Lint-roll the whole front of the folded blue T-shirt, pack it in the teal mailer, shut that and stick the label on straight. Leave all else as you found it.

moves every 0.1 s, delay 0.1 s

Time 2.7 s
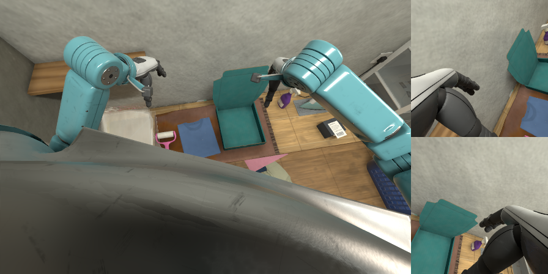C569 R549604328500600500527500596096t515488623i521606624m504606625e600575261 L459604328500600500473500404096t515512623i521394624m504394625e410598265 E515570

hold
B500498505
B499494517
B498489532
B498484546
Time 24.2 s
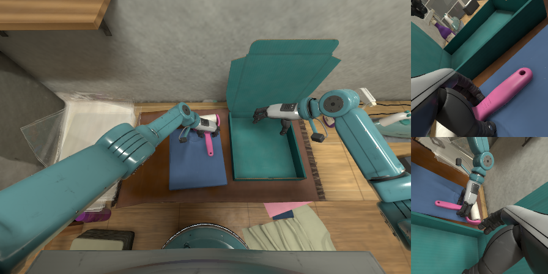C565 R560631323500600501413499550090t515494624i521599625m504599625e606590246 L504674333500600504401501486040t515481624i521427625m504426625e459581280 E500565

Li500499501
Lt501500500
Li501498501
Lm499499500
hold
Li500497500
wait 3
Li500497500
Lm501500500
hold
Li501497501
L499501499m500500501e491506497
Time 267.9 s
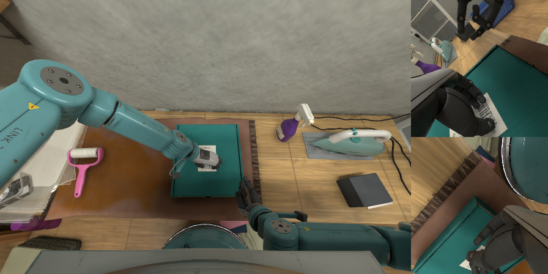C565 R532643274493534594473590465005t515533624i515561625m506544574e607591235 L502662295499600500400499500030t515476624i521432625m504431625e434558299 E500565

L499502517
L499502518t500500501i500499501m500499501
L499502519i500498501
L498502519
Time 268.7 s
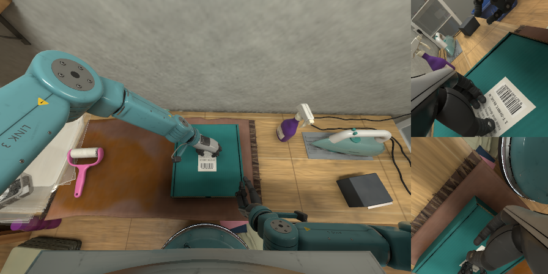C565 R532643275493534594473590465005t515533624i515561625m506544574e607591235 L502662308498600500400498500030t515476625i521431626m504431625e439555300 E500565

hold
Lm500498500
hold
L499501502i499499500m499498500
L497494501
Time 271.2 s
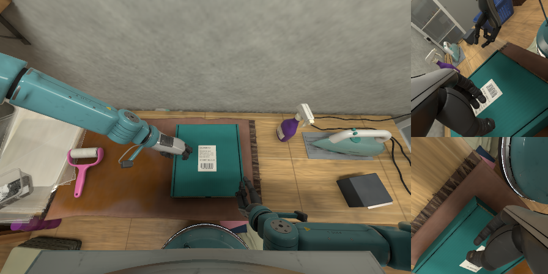C565 R532643274493534594473590465005t515533624i515561625m506544574e607591235 L474640297500600500400500500030t515476624i521431626m504430625e407535296 E500565

hold
hold
hold
hold
hold
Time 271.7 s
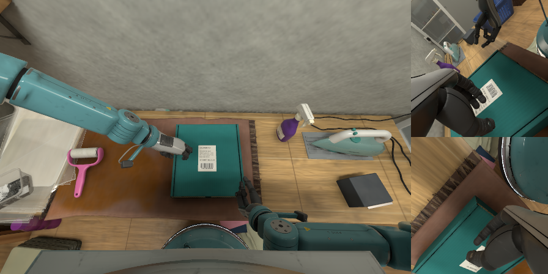C565 R532643274493534594473590465005t515533624i515561625m506544574e607591235 L474640297500600500400500500030t515476624i521431626m504430625e407535296 E500565

done
